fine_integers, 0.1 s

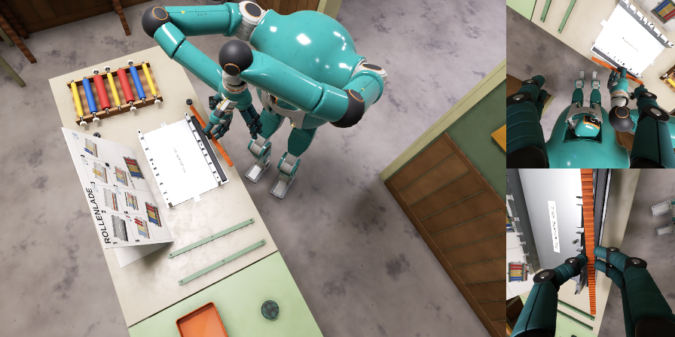R 384 -149 102, 32 -15 -94, -87 35 -35, 7, tips 0 -12 145, 12 12 147, -12 11 147. L 438 -18 399, 0 0 -100, 0 -100 0, 126, tips 0 75 145, 12 -74 147, -12 -74 147. Base. Camera 843 251 1147, -37 -17 -91, -55 83 7
38431,-14909,10242,-16344,24281,-4607,672,0,-1226,14517,1151,1166,14670,-1152,1146,14675,43846,-1762,39936,-31416,7,35,12610,0,7514,14545,1152,-7404,14655,-1151,-7405,14655,0,0,0

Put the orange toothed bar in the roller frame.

38737,-14693,7500,-14827,25121,-4854,0,0,102,13918,1152,57,14203,-1152,40,14208,43846,-1797,39952,-31422,6,34,12610,0,7514,14545,1152,-7404,14655,-1152,-7405,14655,0,0,-1
